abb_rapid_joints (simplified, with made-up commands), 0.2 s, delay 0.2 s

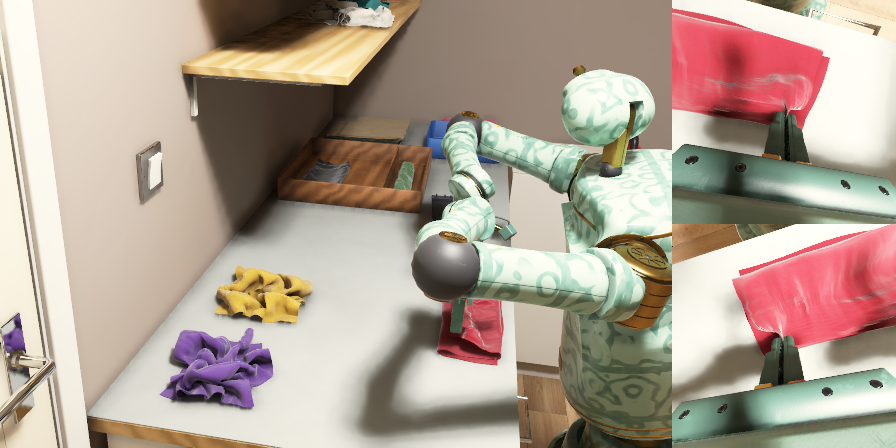R joints 116 29 -96 131 126 -100 133, 374 -80 49, 2 0 -100, 1 100 0, 2. L joints 119 32 -100 133 126 -96 129, 368 95 50, 0 0 -100, 0 100 0, 2. Torso joints 194. Base. Camera 357 1280 740, 19 -90 -39, -98 -21 3
T_ROB_R: MoveAbsJ [115.7,28.9,-96.3,131.2,125.8,-100.2,132.8], v10, fine, tool0;
T_ROB_R: g_MoveTo 2.4;
T_ROB_L: MoveAbsJ [119.5,31.6,-99.9,133.5,126.0,-96.0,129.3], v10, fine, tool0;
T_ROB_L: g_MoveTo 2.4;
Set_torso [193.6];
Set_base [0.0,0.0,0.0];

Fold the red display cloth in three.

T_ROB_R: MoveAbsJ [111.5,30.0,-97.6,129.4,120.2,-99.2,130.0], v100, fine, tool0;
T_ROB_R: g_MoveTo 3.2;
T_ROB_L: MoveAbsJ [115.3,32.1,-101.2,131.9,120.2,-94.7,127.3], v100, fine, tool0;
T_ROB_L: g_MoveTo 2.7;
Set_base [-0.1,0.1,0.0];
